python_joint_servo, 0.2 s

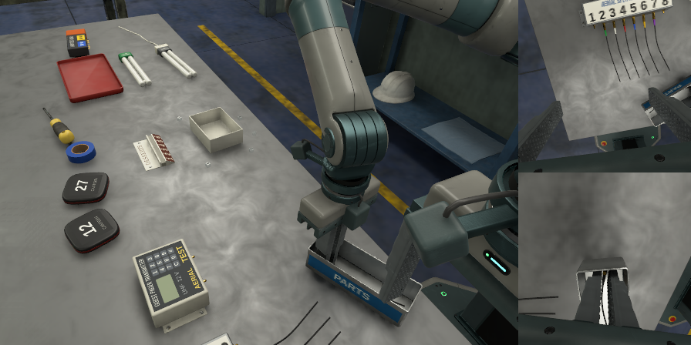R joints 111 31 -126 117 -84 60 -23, 527 -155 17, 0 0 -100, -98 -21 0, 9. L joints 105 26 -86 96 -76 98 -108, 595 94 221, 0 0 -100, 0 -100 0, 128. Torso joints 657. Camera 821 158 569, -33 -68 -66, -91 42 3
right.servo_j([1.939, 0.540, -2.199, 2.042, -1.467, 1.052, -0.408])
right.gripper.move(0.009)
left.servo_j([1.829, 0.457, -1.509, 1.681, -1.321, 1.717, -1.892])
left.gripper.move(0.128)
torso.move(0.657)

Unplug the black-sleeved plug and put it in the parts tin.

right.servo_j([1.970, 0.549, -2.181, 2.048, -1.430, 1.077, -0.424])
right.gripper.move(0.020)
left.servo_j([1.829, 0.457, -1.509, 1.682, -1.321, 1.717, -1.891])
